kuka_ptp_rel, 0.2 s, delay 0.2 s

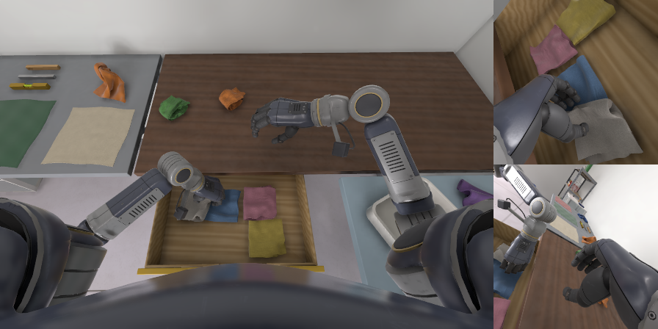R joints 58 41 -70 111 85 -73 -41, 402 -51 972, 8 38 -92, 20 90 39, 40, tips 15 19 125, 21 74 125, 4 74 125, -13 75 122, -28 77 109. L joints 78 35 -118 106 43 -77 -48, 298 141 727, 0 34 -94, -1 94 34, 41, tips 15 -19 125, 21 -74 125, 4 -75 125, -13 -75 121, -28 -77 109. Torso joints 572. Base. Head 0 63. Camera 96 0 1413, 45 0 -89, 0 -100 0

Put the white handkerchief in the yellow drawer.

R: GRIP(40.3)
L: PTP_REL {A1 0.39, A2 0.35, A3 1.18, A4 1.72, A5 1.69, A6 -1.00, A7 0.07}
L: GRIP(40.3)
